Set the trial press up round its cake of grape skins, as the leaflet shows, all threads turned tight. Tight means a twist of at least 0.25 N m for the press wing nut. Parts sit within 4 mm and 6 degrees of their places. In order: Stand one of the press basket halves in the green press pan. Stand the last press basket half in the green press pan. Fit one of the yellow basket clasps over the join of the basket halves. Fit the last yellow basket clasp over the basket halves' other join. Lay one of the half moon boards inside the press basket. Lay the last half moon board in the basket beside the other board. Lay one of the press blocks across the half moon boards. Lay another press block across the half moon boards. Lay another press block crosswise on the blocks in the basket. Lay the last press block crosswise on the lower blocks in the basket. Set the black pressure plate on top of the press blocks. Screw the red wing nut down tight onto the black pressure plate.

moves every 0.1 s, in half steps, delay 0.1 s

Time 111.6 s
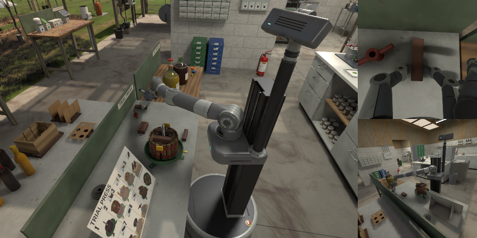C537 R427747624454588508518500598024t500475675i530619662m500522677r470617662e493666528

R509468489t500520492i500492506m500471487r500492505
R526464472i500492505r500492505e470466456
R543464453t500519493i500492505r500492505e460458434
R555464438i500492505r500493504e460448422
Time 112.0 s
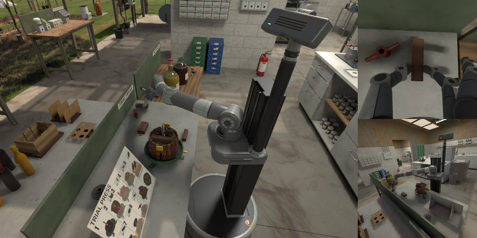C537 R431741619454588509518500598024t500475675i530609669m500522677r470608669e489661522

R563464430i500492505r500493504e468440425
R567464425i500492504r500493504e476436426
R568464422e483438429
R569462420i500495502r500495503e489442431
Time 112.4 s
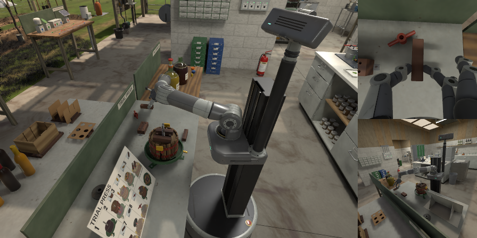C537 R445733604453588509518499598024t500475675i530599674m500522677r470599674e482648504

R568460422
R568460422
R568460422
R568458422499486497500e517432457
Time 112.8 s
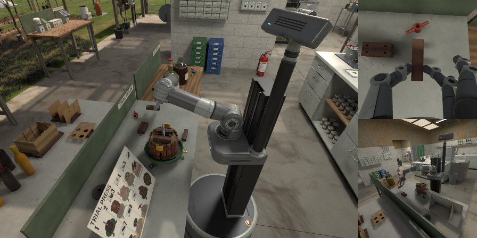C537 R460724587453588509518499598024t500475675i530596676m500522677r470595676e481634489

R567458424499470497500e530424480
R567458425496460499500e541414495
R565456425496454499500e549412500
R561454423498454499500e555412498
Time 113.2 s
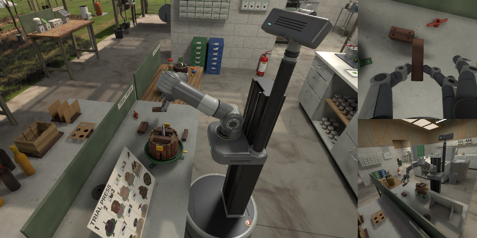C537 R475715570453588499496499600024t500475675i530595676m500522677r470595676e487617482

R559454422499454497500e559416492
R557452422497454497500e564420487
R555452421496454499500e566424481
R554450418498454499500e571426475
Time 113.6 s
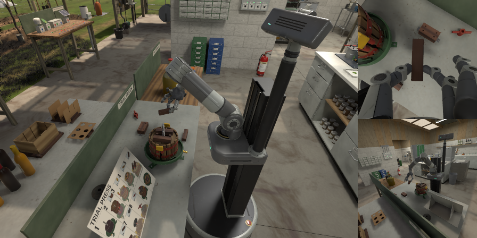C537 R488705552456588483463499593024t500475675i530595676m500522677r470595676e500599479

R549450416498454499500e576430466
R543450414499454497500e579436459
R535450413499454497500e584444452
R522454412498456499500e580454450
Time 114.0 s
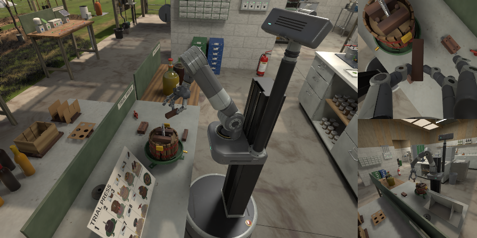C537 R498694533464589470434499575024t500475675i530595676m500522677r470595676e516583471

R511462414496460499500e557472445
R498468413499460497500e528492436
R480478406499458497500e520498435
R464488402498456499500e531496450
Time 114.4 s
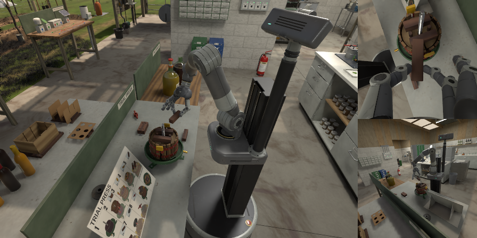C537 R500687513476589461414499551024t500475675i530595676m500522677r470595676e529577457

R453504408498456499500e527496470
R450512422498460499500e512500481
R456514439497470501500e496504488
R471512460497480501500e491504494
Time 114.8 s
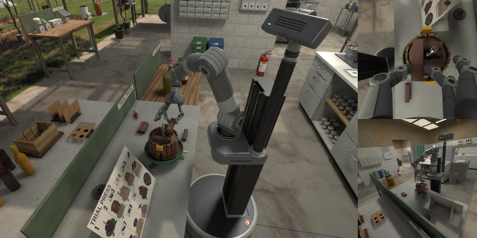C537 R490688493490589455403500523024t500475675i530595676m500522677r470595676e534577448

R487506484
hold
hold
hold
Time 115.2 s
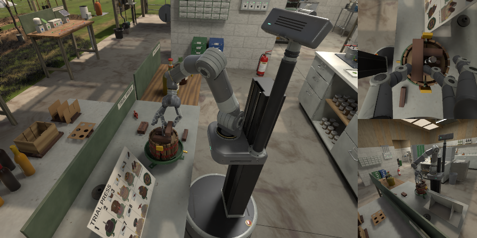C537 R488689490492588453401500517024t500475675i530595676m500522677r470595676e532577447

R495514502
R488530502499504502500
R490536503
R497530503
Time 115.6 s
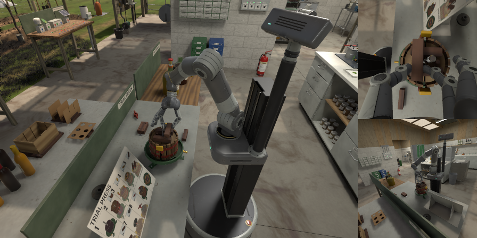C537 R486694490491588453402500518024t500475675i530595676m500522677r470595676e529579448

R499516502
hold
hold
hold
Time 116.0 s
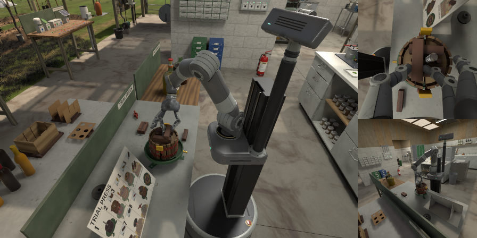C537 R486697490491588453402500519024t500475675i530595676m500522677r470595676e526580448

Rt500510497m500485495
Rt500501500m500499500
R500498500t500499500m500501500
R500494500t500497500m500502500
R500478500t500496500m500503500
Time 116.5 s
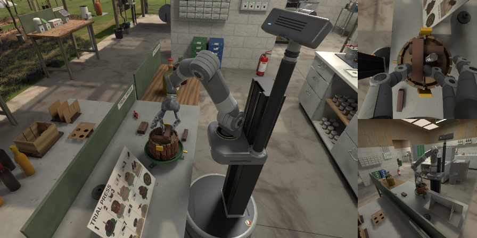C537 R486697490491588453402499519027t500474675i530595676m500525678r470595676e526580448

R500458500e529486497
R502438501i500505497r500505497e543480496
R503426503t500498500i500516491m500502500r500517491e552476499
R509438510t500498500i500517490r500520489e543480506
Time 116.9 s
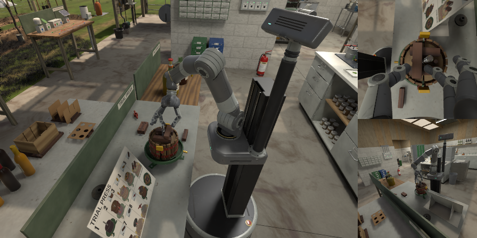C537 R486688490490588454402499519033t500471676i530596675m500527678r470596676e533577447

R511460515i500520487r500518488e527488513
R506482511i500514490m500501500r500511491
Rr500509492
Ri500505496
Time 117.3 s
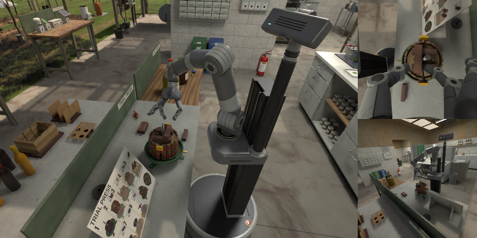C537 R488678493490588454402499519037t500469676i530619661m500529678r470618663e540574449

Rr500504497
R501500503501502498500t500495500i500502498m500504500
R503510510508510497500t500487500m500513500
R505524519517518494500t500480500m500520500
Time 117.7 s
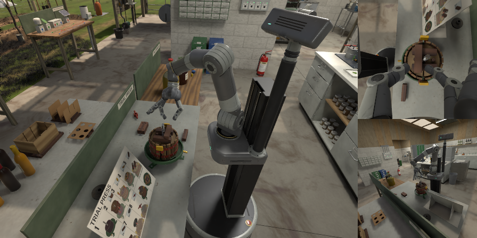C537 R488678493491588454402500519039t500468676i530624657m500530678r470625657e539574449

R506538535528532494500t500475500m500525500
R505546552535542494500t500472500m500527500
R502550565536550497500t500476500m500524500e429580413
R499550573532554500500t500482500e419588429
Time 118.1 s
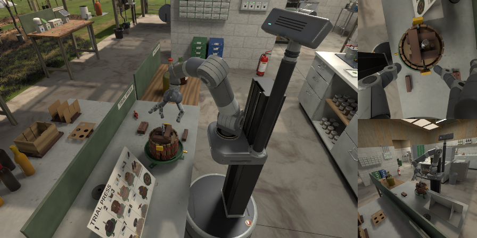C537 R489686501486595473409498541092t500443676i530624657m500557679r470625657e531583434

R500552580527556502500
R504558581519558501500
R516566578511560500500
R529574568503560497500e412580525
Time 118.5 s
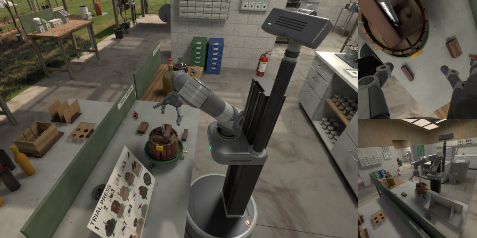C537 R489698518481598499433488574123t500426676i530624657m500572679r470625657e513600425

R543580549499558491500
R551584534494558487500
R555580520490556481500
R555576513489554474500
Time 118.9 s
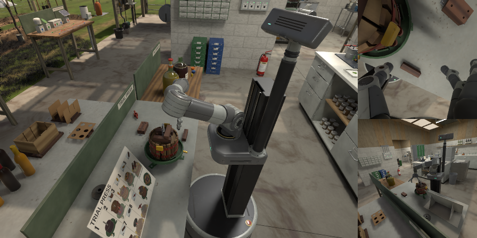C537 R497715530489599505472492596124t500425676i530624657m500572678r470625657e495618432

R550574509489550468500e446596532
R545568507492546467500
R534552507498536473500
R523534507501522481500
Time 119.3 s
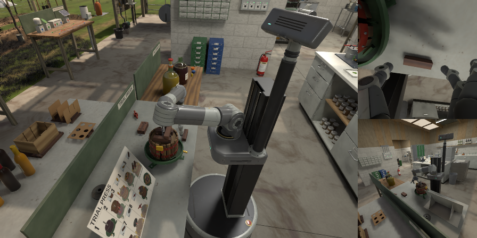C537 R509731532512599497510501599124t500425676i530624657m500572678r470625657e483637440

R511516504499510491500
hold
R500500500500500500500
hold
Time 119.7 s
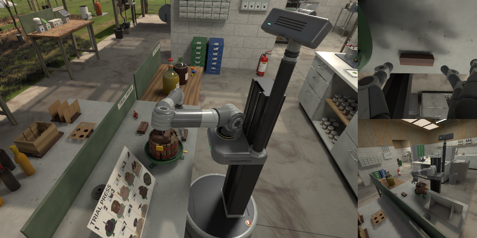C537 R512736533520598495521500598124t500425676i530624657m500572678r470625657e481644442

hold
R502512501
R505528498
R506538496502500501500
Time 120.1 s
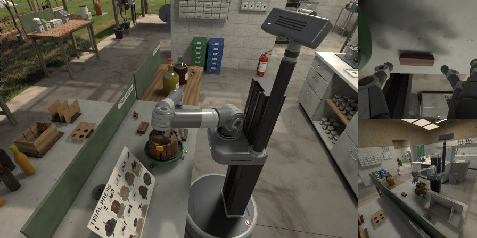C537 R512737533521598495521500598124t500425676i530624657m500572678r470625657e481645442

R508538497e496532494
R508534497e496532500
R507526499
R503514499
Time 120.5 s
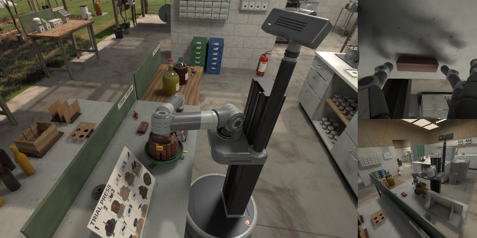C537 R514745532521598496521500598124t500425676i530624657m500572678r470625657e480651442

R502504501
hold
R500500500
Rt500505500m500497500
Rt500512500m500489500
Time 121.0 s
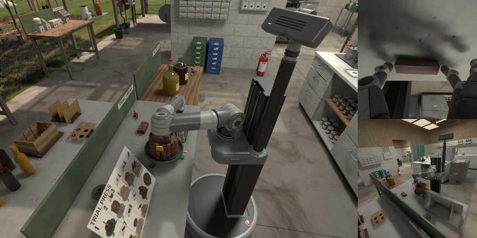C537 R514747532520598496521500598124t500425676i530624657m500572678r470625657e479653442

hold
Rt500501500i500499501m500498500
Rt500502500i500496503m500495500r500497502
Rt500506501i500493506m500488501r500493506
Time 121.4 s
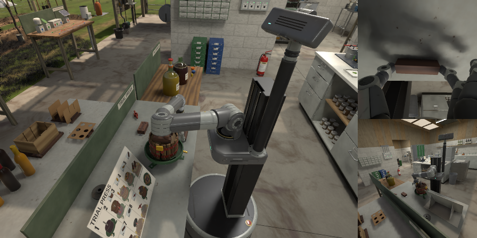C537 R514747532520598496521499598109t500432676i530624657m500565678r470624657e479653442

R500496500500498500500t500510500i500492506m500485500r500493506
R500480500500492500500t500512500i500492506m500485500r500492506
R498460499500482500500t500512500i500492506r500492506
R496442499500462500500i500492505m500485500r500492506
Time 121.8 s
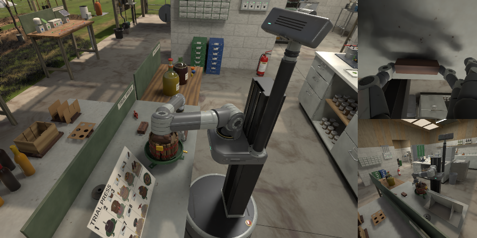C537 R514744532520598497517499599105t500434676i530615665m500562679r470615665e480651442

R493432497500444500500i500492505m500484500r500492505e526436461
R489428496501438498500i500492505r500493504e534434458
R485428494501436498500i500493504e540430454
R480430492500434500500i500492504r500494503e545428458
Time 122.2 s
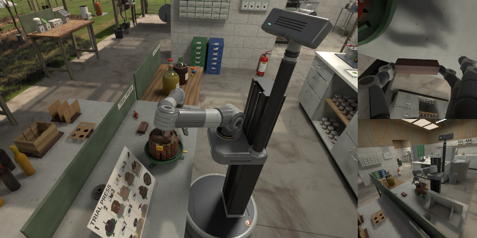C537 R512729532520598506475499597105t500435676i530605671m500563678r470605671e485637434

R476432490498434499500i500493504r500493503
R470436488499436497500
R467438487501436498500i500495502r500494503
R464440483500436500500e564438465
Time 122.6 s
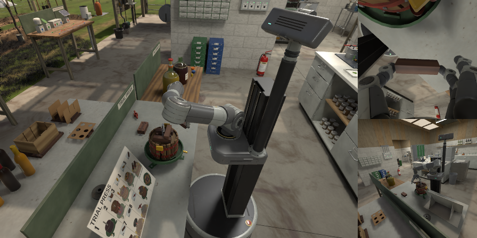C537 R506714530514598514431500572105t500435676i530597675m500563678r470598674e497620426

R460442482500436500500
R457446478501436498500
R454450475501436498500
R454454471500436500500e566444490
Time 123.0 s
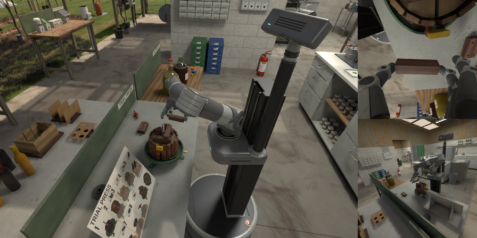C537 R497702525506598520405500530105t500435676i530594676m500563678r470595676e512606420

R453458468500436500500e567448495
R452462464500436500500e568450502
R452466459500436500500e568452508
R453470455500436500500e566452513
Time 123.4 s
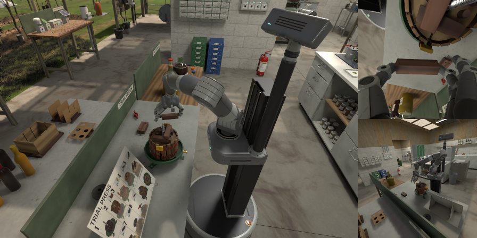C537 R486693517496598521402500480105t500435676i530594676m500563678r470595676e527594418

R455474452500436500500e563456519
R459478447498436499500e559458524
R460484443497436501500e557460529
R464490440499436502500
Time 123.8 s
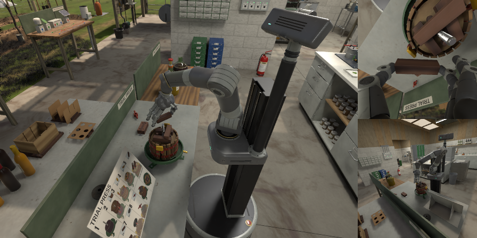C537 R476687506487598516424500435105t500435676i530594676m500563678r470595676e541584422

R472496437500436500500
R477504435500436500500
R482510437499440502500
R492512451497454501500e526478538
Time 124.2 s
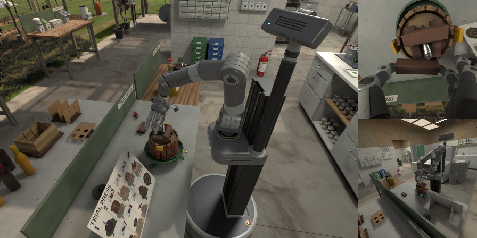C537 R470687492481598508464500407105t500435676i530594676m500563678r470595676e552576431

R496510468498468499500
R498508484500484500500
R500502496
hold
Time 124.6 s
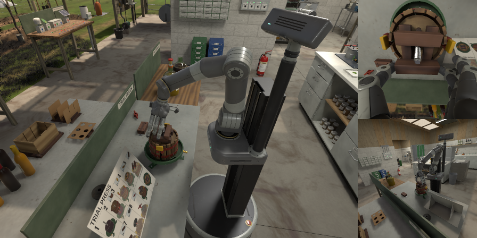C537 R469689485479598503484500401105t500435676i530594676m500563678r470595676e556573437

hold
R506516500498502499500
R513532501498504499500
R510536502
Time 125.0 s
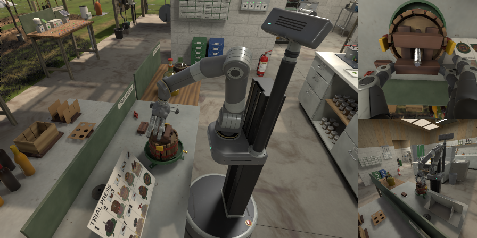C537 R470692485480598503483499402105t500435676i530594676m500563678r470595676e556573437

R504530500
R503516499
R500504500
hold
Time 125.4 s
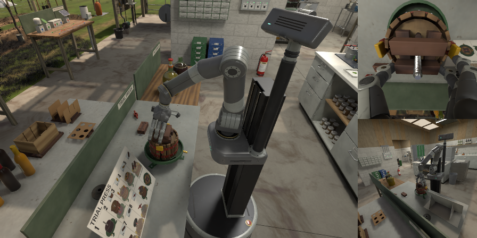C537 R471697485480598503482499402105t500435676i530594676m500563678r470595676e553573439

hold
Rt500505500m500492500
R500498500t500499500m500500501
Rt500498500m500501500
R500496500t500497501m500502500
R500478500t500497501m500502500
R500456500i500502499m500503500r500502499
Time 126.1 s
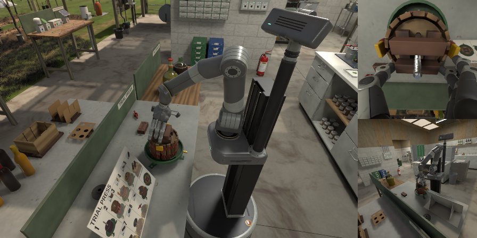C537 R471697485480598503482499402109t500432676i530594676m500565679r470595676e554573439

R500436500t500497500i500511495m500507500r500511494e529504475
R499426497t500497499i500519490r500517491
R490438492t500497499i500517490r500516490
R486458488t500497499i500517488r500516489
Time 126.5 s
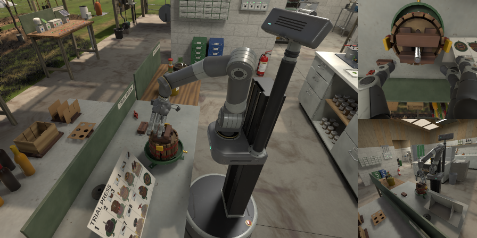C537 R471684485479598503482499402119t500429677i530605671m500571679r470605671e560573435

R490480494t500497500r500513490
Rt500498500i500509493r500509492
R500500500t500499500r500505496
Ri500503498
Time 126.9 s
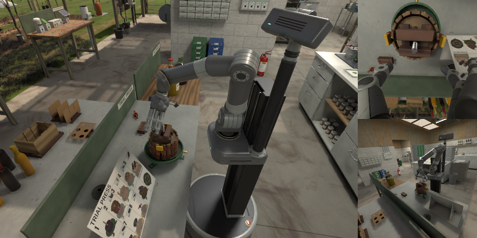C537 R469678483480598503482499402123t500425676i530621659m500572679r470622659e561574433

R496500499t500505500i500502499m500497500
R481496488499500502500t500512500m500490500
R462490476500498504500m500490500
R437482464501494509500t500508500m500490500r500501499
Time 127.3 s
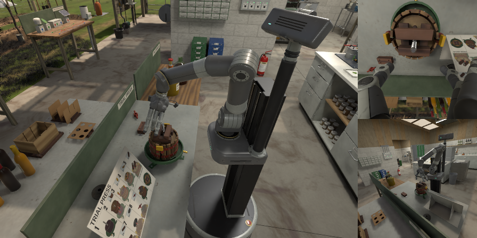C537 R467678482479598503482499402115t500430676i530625657m500568679r470624658e561574433

R420476457501492513500t500505500m500489500e479504498
R410472462500494515500t500505500m500489500e472506500
R405470468500494517500t500506500m500489500e465504506
R403470474497492518500t500508500m500489500e461506506
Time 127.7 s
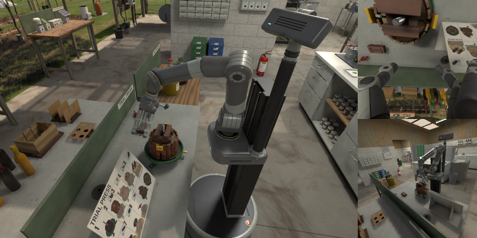C537 R451673474471596502486498401093t500438676i530624657m500554679r470623658e556575433

R401472478499492519500t500509500m500488500e455510504
R400480475499492519500t500508500m500488500e451514500
R400490470500492517500t500508500m500494500e447520494
R401500462498492514500t500511500m500494500e444526488
